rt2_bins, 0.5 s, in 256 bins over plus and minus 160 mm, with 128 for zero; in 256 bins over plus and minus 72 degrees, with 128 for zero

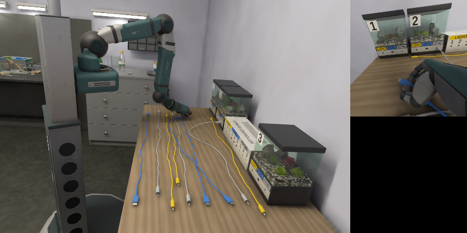R 573 6 14, 52 50 -69, 67 -75 -4, 3, tips 19 33 107, 18 59 108, 6 44 63. Base. Camera -203 -1050 491, 52 77 -35, 84 -53 8

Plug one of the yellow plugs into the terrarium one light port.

0 71 129 147 156 164 102 255 128 127 129 128 129 129 128 129 128 128 128 128
